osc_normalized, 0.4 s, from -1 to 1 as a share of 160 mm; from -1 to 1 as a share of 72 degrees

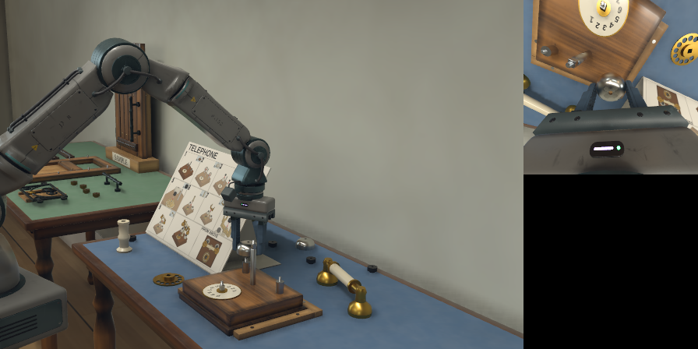R 581 -233 109, -1 0 -100, -25 97 0, 52. Base. Camera -472 -1145 606, 75 62 -23, 64 -77 2

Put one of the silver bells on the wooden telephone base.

[-0.002, 0.013, -0.065, 0.000, 0.000, 0.000, 0.23, 0.000, 0.000, 0.000]
